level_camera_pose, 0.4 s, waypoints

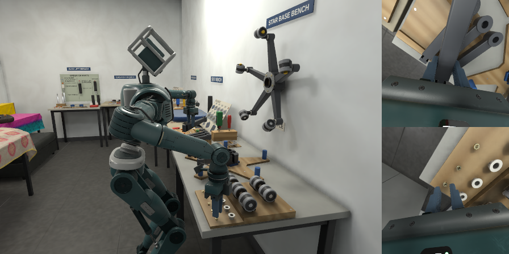R 89 460 685, 1 100 0, 48 -1 88, 20. L -2 347 1547, 0 100 0, 65 0 -76, 33. Base. Camera 500, 0 23 97, 100 0 0
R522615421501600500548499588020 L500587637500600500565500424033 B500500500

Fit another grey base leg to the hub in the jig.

L510588612501600499599499484001
